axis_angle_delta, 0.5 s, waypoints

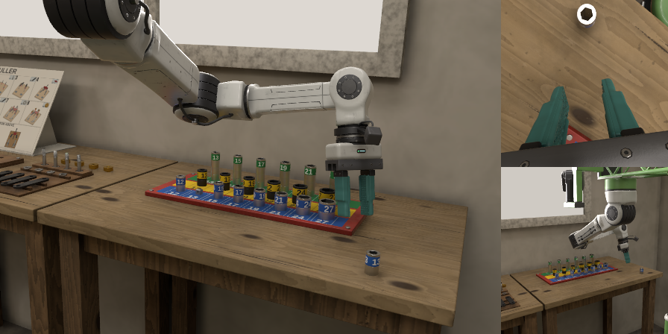R 628 -342 72, -19 -17 -97, -72 69 2, 39. Base. Camera -248 -522 356, 88 40 -24, 42 -91 4

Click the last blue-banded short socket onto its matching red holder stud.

position: -5.1 -4.6 -0.3; rotation: -0.05 -0.20 -0.98 6.2
base: 0.0 0.0 0.0
